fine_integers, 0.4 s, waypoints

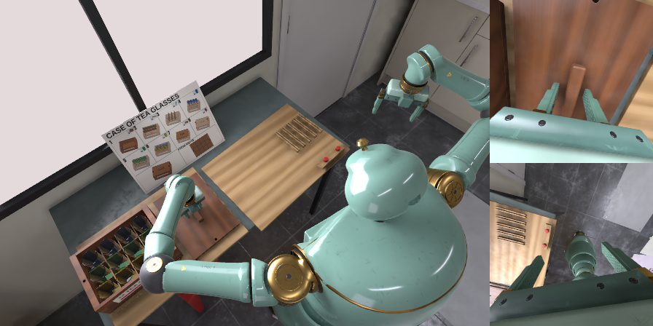R 341 -361 317, 1 0 -100, -74 -67 -1, 110. L 488 369 44, 1 -1 -100, 19 -98 1, 46. Base. Camera 7 353 1066, 48 -22 -85, -48 -87 -5
34074,-36105,31660,-28657,12682,-104,11000,48786,36903,4423,31219,2914,102,4596,0,0,0

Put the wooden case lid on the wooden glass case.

34089,-36144,31645,-28708,12513,-58,11000,48786,36912,4457,31201,2893,59,0,-16,43,5
